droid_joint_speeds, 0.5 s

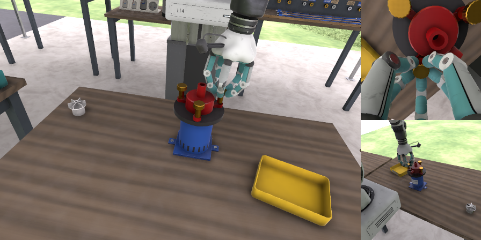R joints -19 27 114 -7 38 -142, 521 138 194, 3 -8 -100, -97 22 -4, 21, tips 0 -19 146, 18 -7 147, 12 14 146, -10 15 146, -17 -5 145. Torso joints 776. Base. Camera 1047 107 475, -79 -11 -60, -19 98 7

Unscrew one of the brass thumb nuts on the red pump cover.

[0.01, -0.06, 0.00, 0.06, 0.05, 0.79, 0.83, 0.000, -0.023, 0.009, 0.033, -0.008, 0.013, 0.018, 0.021, 0.011, -0.019, 0.023, 0.011, -0.027, -0.008, 0.013, 0.000, 0.000, 0.000, 0.000]
